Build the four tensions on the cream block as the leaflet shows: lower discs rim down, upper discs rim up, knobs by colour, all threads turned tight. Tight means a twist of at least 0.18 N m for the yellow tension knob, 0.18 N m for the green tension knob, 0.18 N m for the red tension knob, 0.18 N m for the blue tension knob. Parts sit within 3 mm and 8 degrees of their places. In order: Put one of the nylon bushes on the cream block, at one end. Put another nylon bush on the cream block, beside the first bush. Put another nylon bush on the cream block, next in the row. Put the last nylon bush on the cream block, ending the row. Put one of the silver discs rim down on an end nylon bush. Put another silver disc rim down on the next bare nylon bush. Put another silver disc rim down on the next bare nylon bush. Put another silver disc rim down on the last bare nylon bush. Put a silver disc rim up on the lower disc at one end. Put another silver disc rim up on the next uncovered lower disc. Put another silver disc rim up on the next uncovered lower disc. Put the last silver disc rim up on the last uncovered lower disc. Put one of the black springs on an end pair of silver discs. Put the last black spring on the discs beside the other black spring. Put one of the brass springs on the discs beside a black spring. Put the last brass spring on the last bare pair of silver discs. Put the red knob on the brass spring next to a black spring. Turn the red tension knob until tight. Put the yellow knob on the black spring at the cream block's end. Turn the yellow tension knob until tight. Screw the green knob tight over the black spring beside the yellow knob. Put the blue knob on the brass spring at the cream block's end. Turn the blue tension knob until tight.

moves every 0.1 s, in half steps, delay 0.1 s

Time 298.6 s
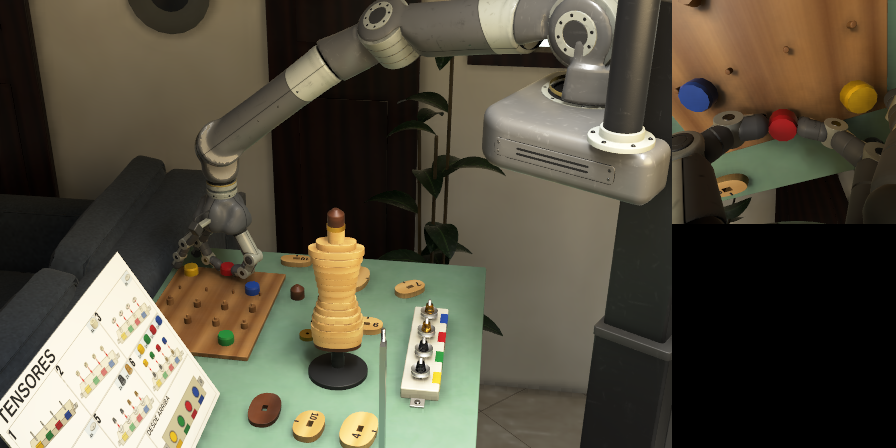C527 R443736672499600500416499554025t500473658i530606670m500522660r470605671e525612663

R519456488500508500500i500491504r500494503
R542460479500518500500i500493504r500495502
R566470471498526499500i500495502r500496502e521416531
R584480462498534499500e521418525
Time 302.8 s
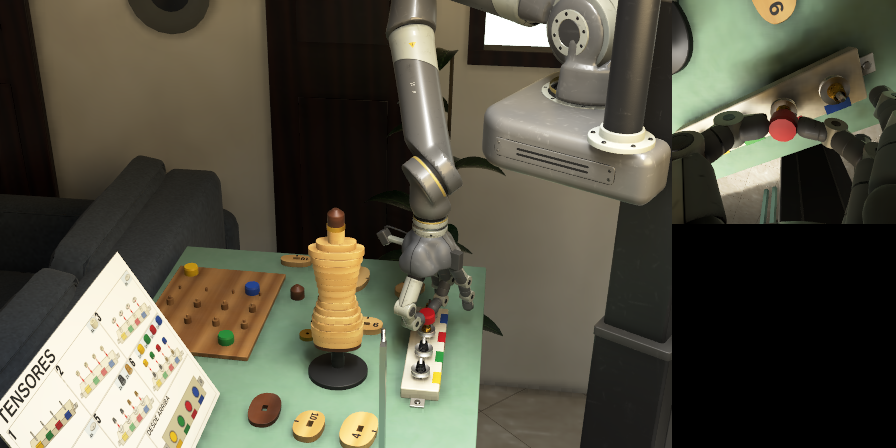C527 R539728611499600500561501579025t500474658i530595676m500522659r470595676e537585677

hold
R500500500501540498500
R500500500501580498500e544536537
R500500500500592500500
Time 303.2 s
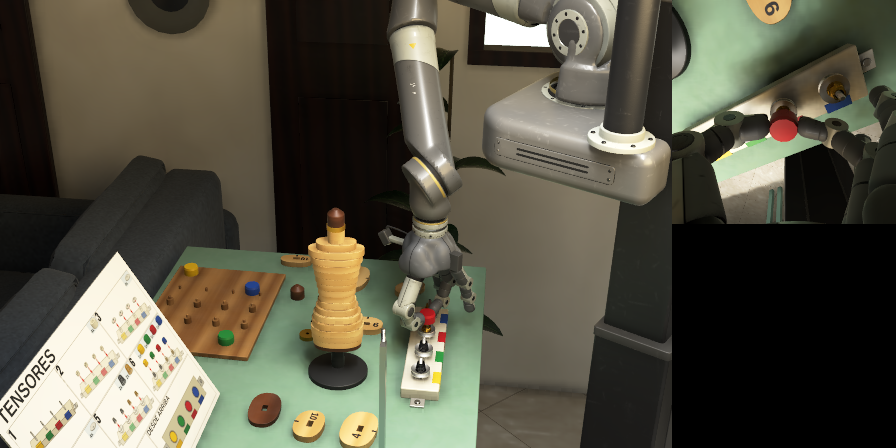C527 R539728611500600500571500571025t500474657i530595676m500523660r470595676e539586678

R501502498500592500500
R501502498500592500500e551544531
R498500499500592500500
R500500500500592500500e549544522
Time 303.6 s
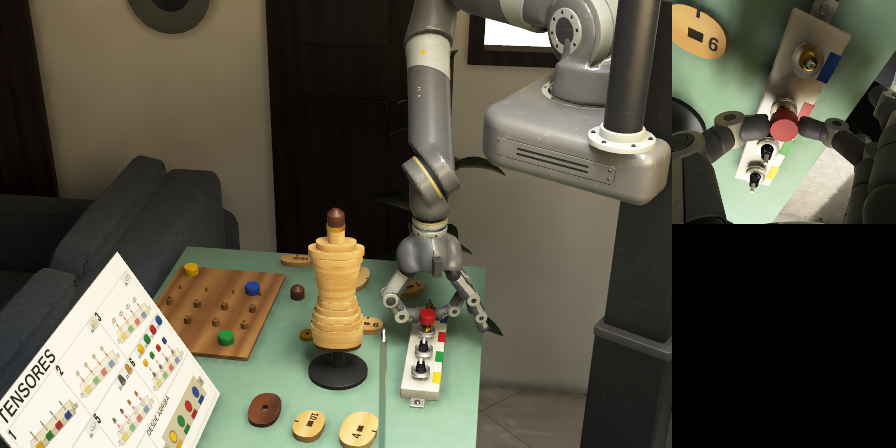C527 R539728611500600499600500507025t500475657i530595676m500523660r470595676e551596686

R498500499502592501500e548546520
R498500499502592501500i500499500m500493497
R498500499500592500500e548544513
R498500499500592500500
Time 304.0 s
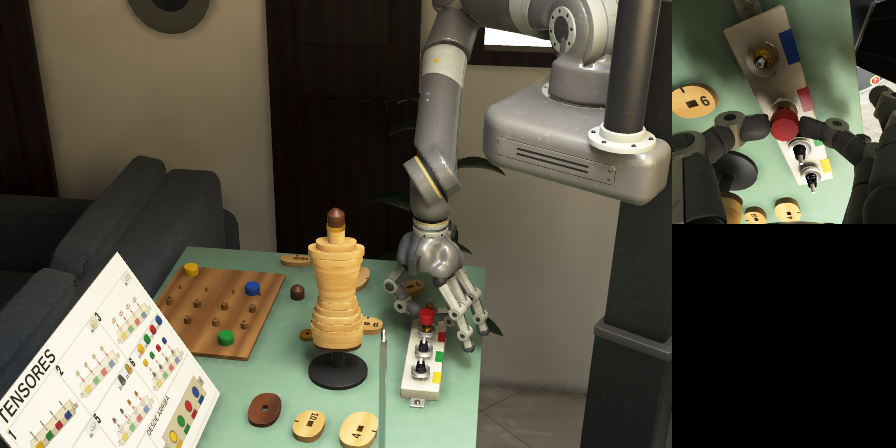C527 R539728611500600500580500440025t500475657i530595676m500523660r470595676e561605691

R497500501500586500500e540538506
R497500501501552498500
hold
hold
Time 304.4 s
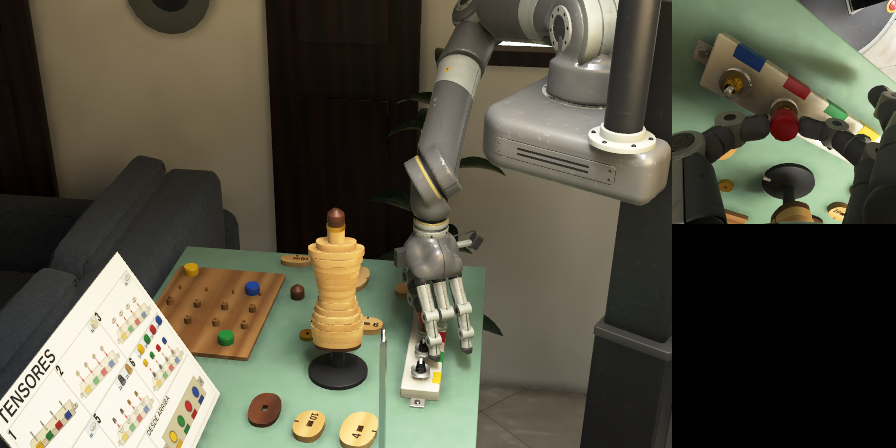C527 R540728611500600500533500406025t500475657i530594676m500523660r470595676e570613693

hold
R500500500500500500500
hold
hold
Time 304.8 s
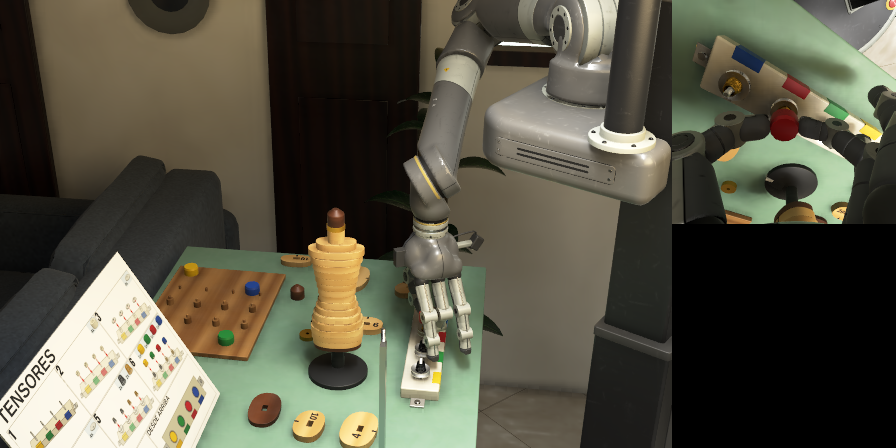C527 R540728611500600500532500405025t500475657i530594676m500523660r470595676e570613693

hold
R500500500500500500500
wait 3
R497500501500494500500m500495498
R496500501500480500500t500501500m500498499
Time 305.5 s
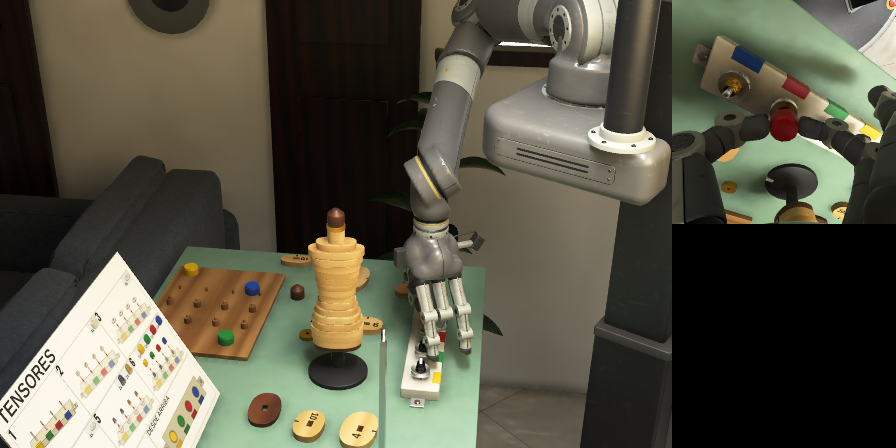C527 R540728611500600500532500405025t500475657i530594676m500523660r470595676e570613693

R497500501500448500500t500499500m500501500e474478495
R497500501500414500500t500498500m500502500
R498500499500396500500t500498500e451456489
R500500500500392500500
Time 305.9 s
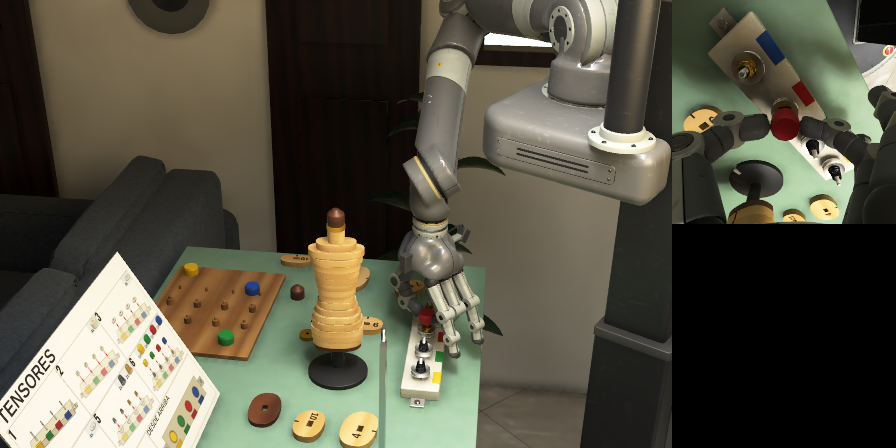C527 R539728611500600500573500432028t500474657i530594676m500526661r470595676e564608692

R502500501500392500500i500504498r500504498e444450480
R500500500500392500500
R500498500498394499500i500508496r500508496e446452472
R500498500498392499500
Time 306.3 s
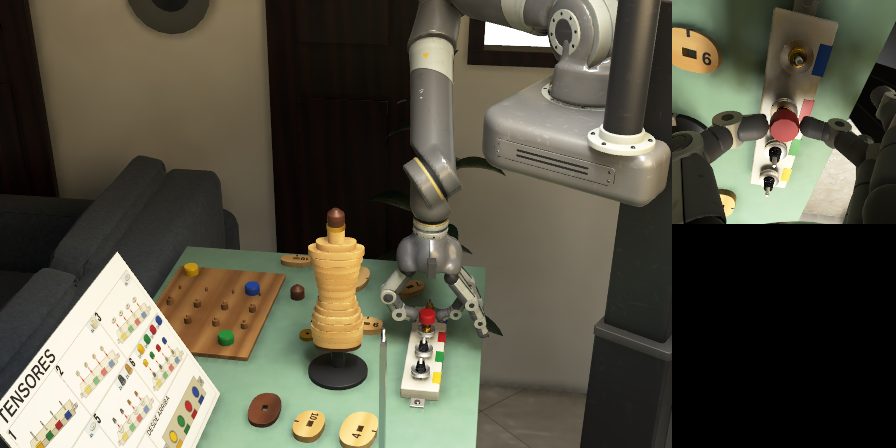C527 R539728611499600500600501509029t500473657i530597674m500526660r470598675e551597687

R502500501500392500500e440450459
R498500499500398500500i500506497r500506497e445458457
R498500499500436500500
R499500502500478500500i500505497r500505497
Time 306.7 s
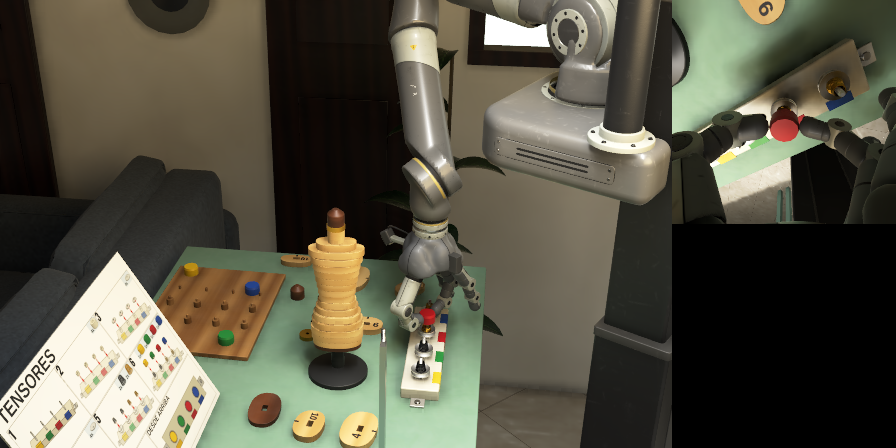C527 R539728611499600500565500576029t500473657i530604671m500526660r470605672e539587678

hold
Ri500506496r500506496
Rt500503501i500518488m500496500r500517487
R503500499500506500500t500502500i500515490m500495498r500515489
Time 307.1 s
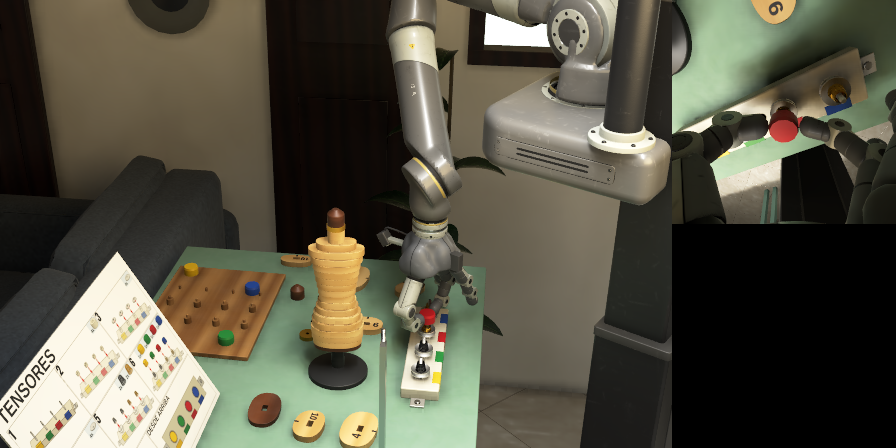C527 R539728611500600500562500579029t500473657i530610668m500526660r470610668e537585677

R504500499500514500500t500507498i500505497m500488495r500505496
R502500501500548500500t500510495i500495504m500484491r500492506
R502498501500588500500t500509496i500491507m500486493r500492506e553538542
R503498499500606500500t500509496i500492506m500487494r500492506
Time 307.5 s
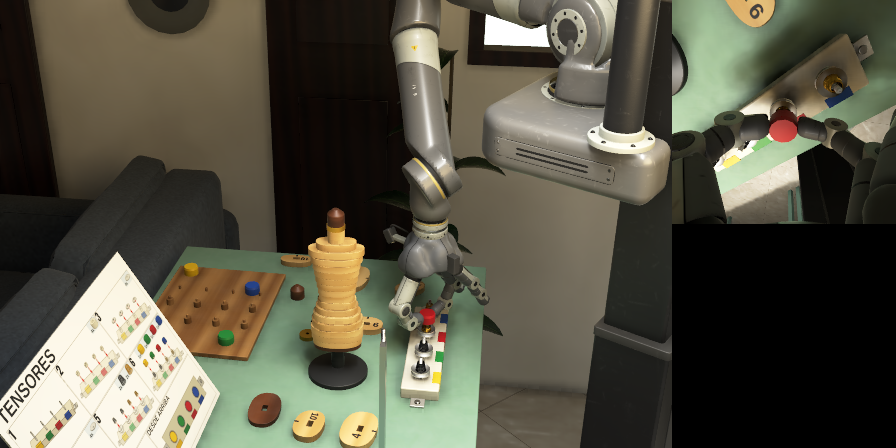C527 R539728611500600500581500559024t500475657i530617664m500522659r470616664e540588679

R503498499500608500500t500508497i500495504m500489495r500492505e562550539
R501498498500608500500t500507498i500498501m500490496r500492505
R500498500500608500500t500505498i500499500m500491496r500492505e564552529
R500498500500608500500m500493497r500492505
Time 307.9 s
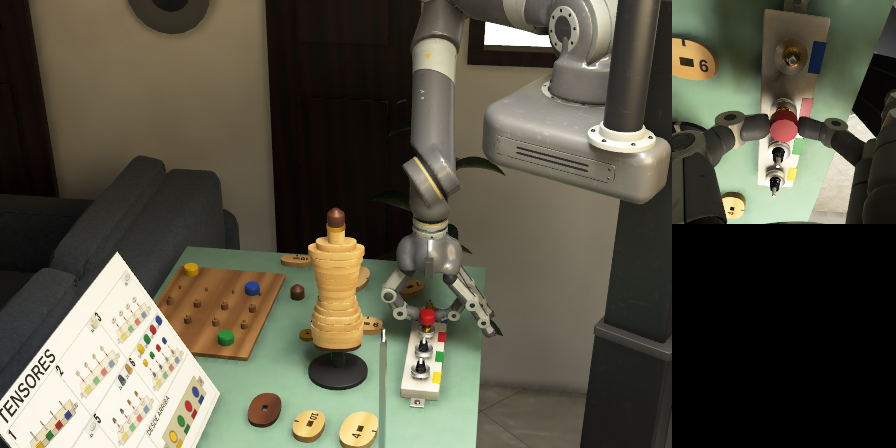C527 R539728611500600500598500479024t500475657i530608670m500522660r470608670e553598688

R500500500500608500500t500503498i500495503m500494497r500492505e555548518
R500500500500606500500t500503499i500493504m500495498r500493504
R500498500500600500500t500502499m500496498r500496502e554544511
R498500499502566501500i500498501m500495498r500499500
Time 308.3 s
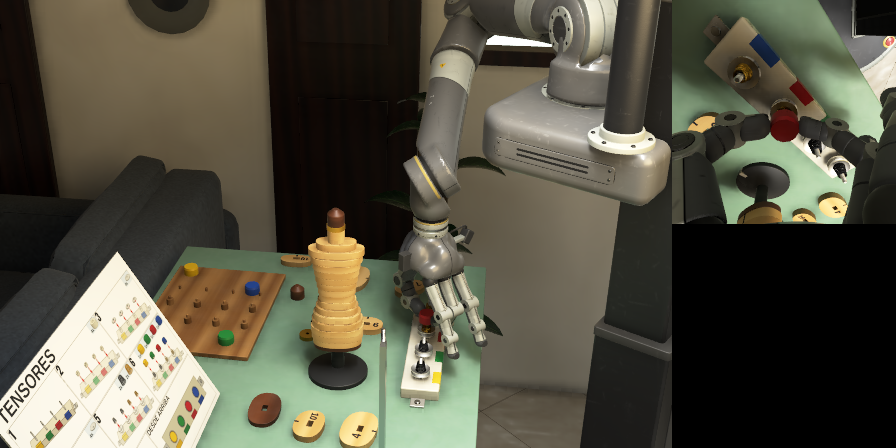C527 R540728611500600499551499414025t500475658i530603673m500523660r470599675e566609692

R498500499502526501500i500499500
R498500499500504500500i500499500
Rt500503499i500498501r500499500
Ri500496502m500494497
